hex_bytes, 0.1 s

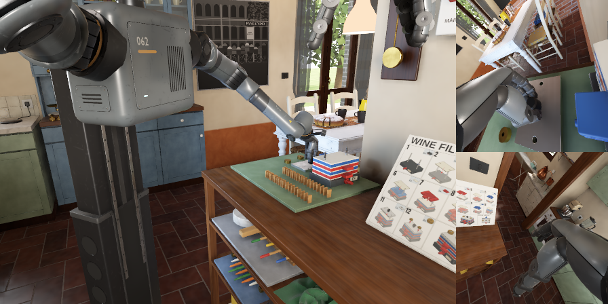R 172 -22 401, 0 100 0, 90 0 -43, 96, tips 17 -13 122, 29 106 123, 6 107 125, -18 107 121. L 375 448 1292, 0 100 0, -51 0 -86, 23, tips 17 -26 124, 25 -65 125, 6 -65 125, -14 -66 121. Base. Camera 499, -1 30 95, 100 3 0

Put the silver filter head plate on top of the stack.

800800800800800800000800800800800800800800800800800800800800800800800800800E9E8067C27EE7FE81A7F580080080080881C800800800800
